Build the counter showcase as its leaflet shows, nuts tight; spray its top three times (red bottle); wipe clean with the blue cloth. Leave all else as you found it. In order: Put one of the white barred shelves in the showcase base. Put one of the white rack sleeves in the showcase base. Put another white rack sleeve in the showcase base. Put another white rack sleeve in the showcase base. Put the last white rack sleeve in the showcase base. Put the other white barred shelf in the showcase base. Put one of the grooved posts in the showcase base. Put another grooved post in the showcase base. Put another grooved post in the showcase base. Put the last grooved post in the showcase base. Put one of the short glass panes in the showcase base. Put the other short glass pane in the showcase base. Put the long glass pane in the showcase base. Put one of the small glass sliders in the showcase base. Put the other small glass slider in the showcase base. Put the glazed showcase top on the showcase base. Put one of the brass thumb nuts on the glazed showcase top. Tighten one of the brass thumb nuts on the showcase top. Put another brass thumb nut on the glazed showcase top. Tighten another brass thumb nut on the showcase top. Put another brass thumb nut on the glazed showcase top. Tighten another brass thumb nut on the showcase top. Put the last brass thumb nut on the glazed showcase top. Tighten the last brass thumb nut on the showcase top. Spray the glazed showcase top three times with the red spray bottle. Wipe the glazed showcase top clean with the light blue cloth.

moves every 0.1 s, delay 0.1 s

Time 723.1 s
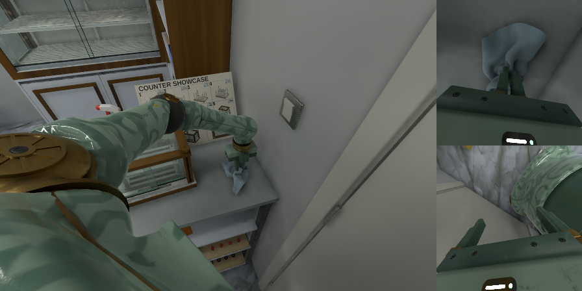C546 R537723177501600500410501543110e519604149 L521661376500600499596500526007e468570344

hold
hold
L499502500500501500540
L499502500500501500540
L500501500500500500540
L500501500500500501523
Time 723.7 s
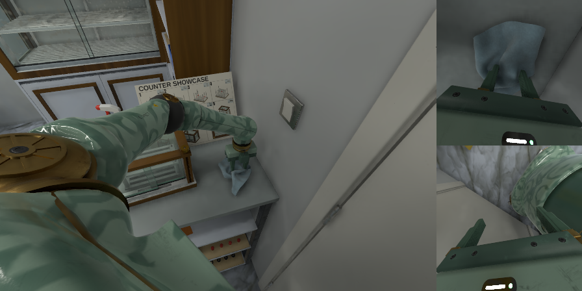C546 R537723178501600500410501543110e519604149 L521662376500600500597500526047e467570344

hold
hold
L500499500
L500490500
L500478500
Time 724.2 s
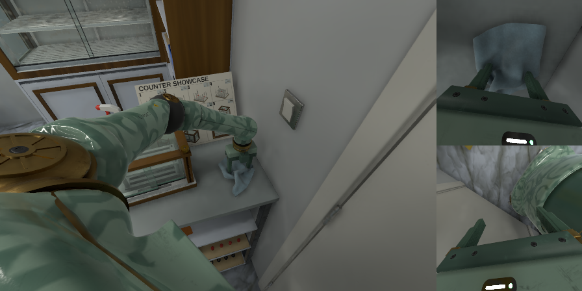C546 R537723177501600500410501543110e519604149 L521661376500600500597500526070e468570344

L500467500
L499461500
L500459500499499500500e487475507
L500459499e491476507
L500460500e491478505
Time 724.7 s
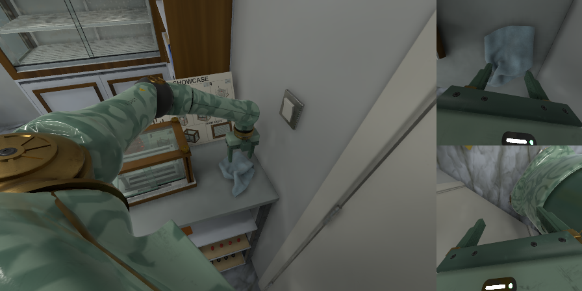C546 R537723177501600500410501543110e519604149 L521644376500600500597500526070e461559348

L500462500
L500470500
L500479499
L500489500
hold
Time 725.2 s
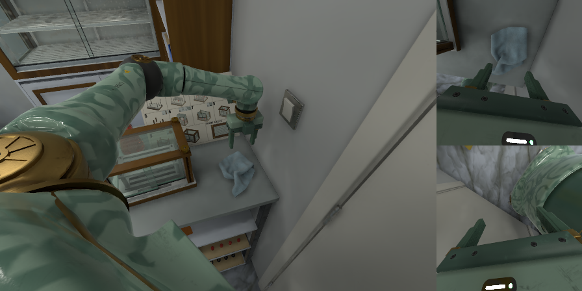C546 R537723177501600500410501543110e519604149 L521625376500600500597500526070e457550350

hold
hold
hold
hold
hold
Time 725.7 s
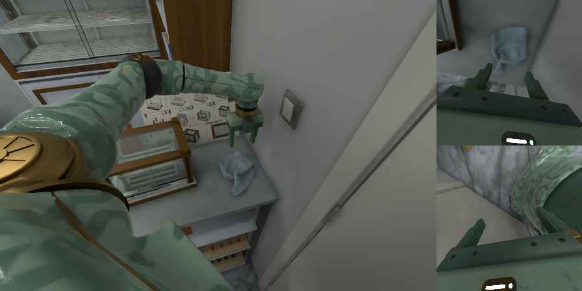C546 R537723177501600500410501543110e519604148 L521625376499600500597501526070e457550350

hold
hold
hold
hold
hold
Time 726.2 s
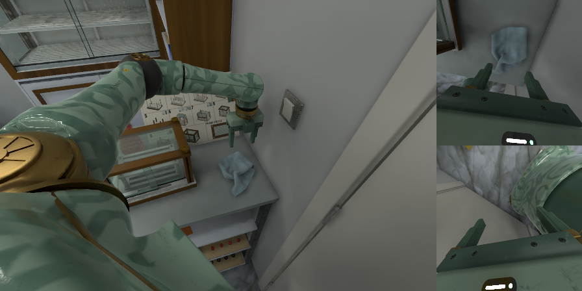C546 R537723177501600500410501543110e519604148 L521625376499600500597501526070e457550350

done
